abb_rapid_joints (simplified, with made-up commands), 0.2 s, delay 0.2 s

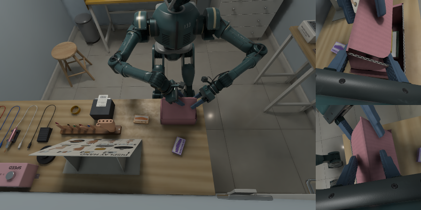R joints 85 24 -72 80 -77 75 -35, 526 14 167, 1 59 -81, 100 0 1, 46. L joints 75 51 -77 103 -79 38 -66, 529 75 125, 34 -77 -54, -83 2 -56, 65. Torso joints 263. Base. Camera 968 -73 892, -49 -5 -87, -1 100 -5
T_ROB_R: MoveAbsJ [85.5,23.5,-72.3,80.1,-76.9,74.8,-35.0], v10, fine, tool0;
T_ROB_R: g_MoveTo 45.7;
T_ROB_L: MoveAbsJ [74.6,50.8,-77.4,103.4,-78.9,38.0,-66.1], v10, fine, tool0;
T_ROB_L: g_MoveTo 65.0;
Set_torso [263.0];
Set_base [0.0,0.0,0.0];

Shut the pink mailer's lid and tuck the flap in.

T_ROB_R: MoveAbsJ [84.9,23.4,-72.9,79.9,-77.5,74.6,-35.3], v30, fine, tool0;
T_ROB_R: g_MoveTo 44.1;
T_ROB_L: MoveAbsJ [74.8,50.7,-77.3,103.3,-78.7,38.4,-66.1], v20, fine, tool0;
T_ROB_L: g_MoveTo 60.4;
Set_base [0.1,0.2,0.0];
